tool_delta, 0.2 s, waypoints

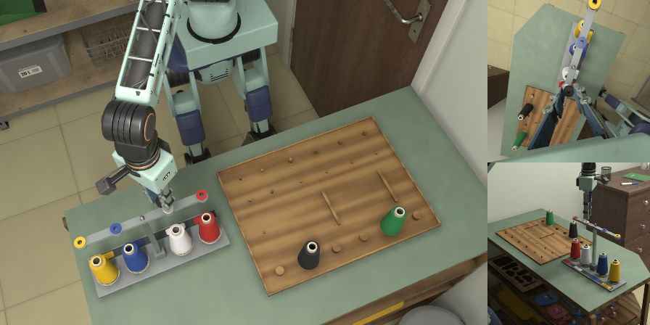R -188 923 428, 1 100 0, -83 0 56, 23. Base. Camera 1221, -2 87 48, 100 2 0

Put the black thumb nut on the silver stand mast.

R536518500499501498492 B500500500
